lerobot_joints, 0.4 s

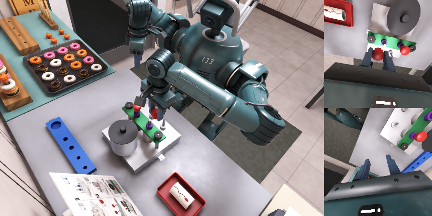R joints 143 35 -105 112 -45 91 115, 325 -110 255, 0 0 -100, 69 72 0, 46. L joints 116 32 -87 98 -65 103 -109, 412 109 220, -1 0 -100, 2 -100 0, 30. Torso joints 259. Base. Camera 716 426 771, -46 -45 -76, -76 64 8
{"right_j1.pos": 142.8, "right_j2.pos": 34.5, "right_j3.pos": -105.2, "right_j4.pos": 111.6, "right_j5.pos": -44.9, "right_j6.pos": 91.1, "right_j7.pos": 115.2, "right_grip.pos": 42, "left_j1.pos": 115.9, "left_j2.pos": 31.7, "left_j3.pos": -87.2, "left_j4.pos": 98.3, "left_j5.pos": -65.0, "left_j6.pos": 102.8, "left_j7.pos": -109.0, "left_grip.pos": 28, "t1.pos": 259.3, "forward.pos": 0.0, "left.pos": 0.0, "turn_left.pos": 0.0}

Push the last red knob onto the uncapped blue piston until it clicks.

{"right_j1.pos": 143.0, "right_j2.pos": 37.8, "right_j3.pos": -105.7, "right_j4.pos": 116.1, "right_j5.pos": -45.5, "right_j6.pos": 90.4, "right_j7.pos": 116.0, "right_grip.pos": 42, "left_j1.pos": 116.8, "left_j2.pos": 27.2, "left_j3.pos": -88.4, "left_j4.pos": 95.1, "left_j5.pos": -64.9, "left_j6.pos": 101.5, "left_j7.pos": -108.2, "left_grip.pos": 0, "t1.pos": 258.8, "forward.pos": -0.1, "left.pos": -0.1, "turn_left.pos": 0.0}
